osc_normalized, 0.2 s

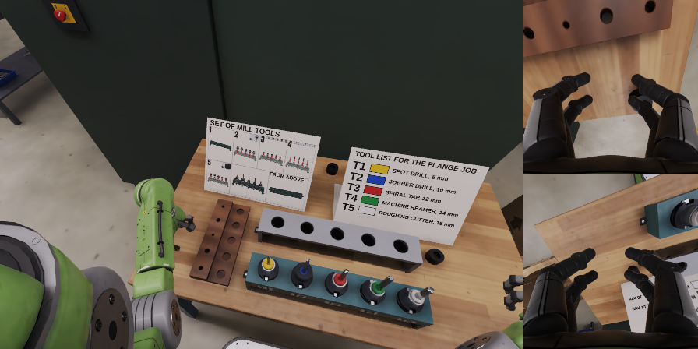R 354 -543 241, 0 1 -100, 28 96 0, 40, tips 19 -28 147, 18 28 147, -18 28 146, -18 -28 146. L 402 364 80, 0 0 -100, -98 20 0, 56, tips 18 36 146, 18 -36 147, -18 -36 147, -18 36 147. Base. Camera 106 15 875, 60 13 -79, 21 -98 0

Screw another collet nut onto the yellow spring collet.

[0.000, 0.000, 0.000, 0.000, 0.000, 0.000, 0.37, 0.000, 0.000, 0.000, 0.000, 0.000, 0.000, 0.000, 0.000, 0.000, 0.000, 0.000, 0.000, -0.078, 0.095, -0.001, -0.003, 0.001, -0.084, 0.11, 0.000, 0.000, 0.000, 0.000, 0.000, 0.000, 0.000, 0.000, 0.000, 0.000, 0.000, 0.000, 0.000, 0.000, 0.000]
